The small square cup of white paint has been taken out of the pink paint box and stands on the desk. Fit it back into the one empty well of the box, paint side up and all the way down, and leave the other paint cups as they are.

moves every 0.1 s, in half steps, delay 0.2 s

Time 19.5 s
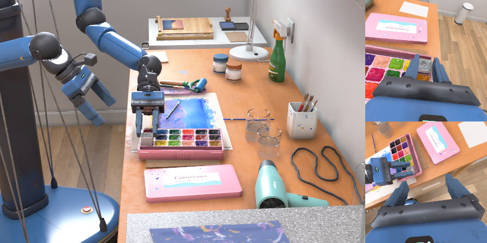C526 R449656573562578497483510402094e347626617 L474680588499558418400500501035e422626693

L500510500
L500510500
L500510500
L500508500
L500504500
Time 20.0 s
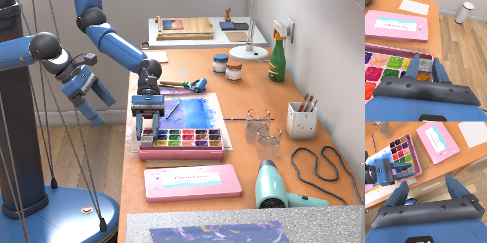C526 R449656573562578497483510402094e347626617 L474683588499558418400500501035e423626692

L500502500500500500510
hold
hold
hold
hold
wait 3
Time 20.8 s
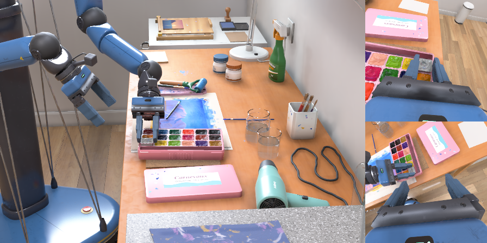C526 R449656573562578497483510402094e347626617 L474684588499558418400500501035e423626692

L500496500
L500492500
L498492501500500500480
hold
hold
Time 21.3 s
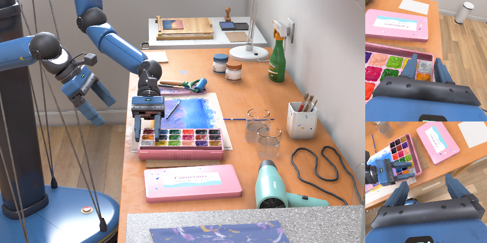C526 R449656573562578497483510402094e347626617 L474683588499558418400500501045e423626692

L500500500
hold
hold
hold
hold
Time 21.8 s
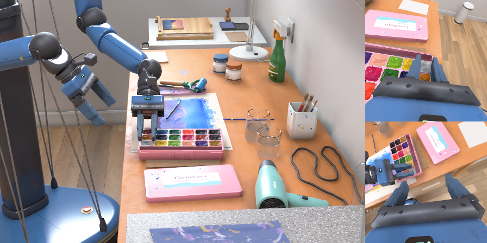C526 R449656573562578497483510402094e347626617 L474683588499558418400500501028e423626692

L500502500
L500506500
L500508500
L500506500
L500506500
L500506500
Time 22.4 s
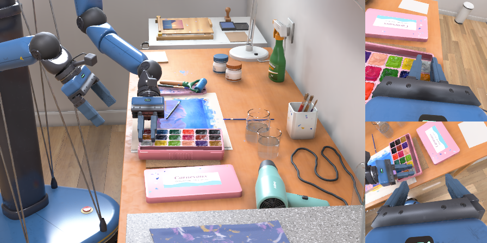C526 R449656573562578497483510402094e347626617 L474684588499558418400500501025e423626692

L499506503
L500500500
hold
hold
hold
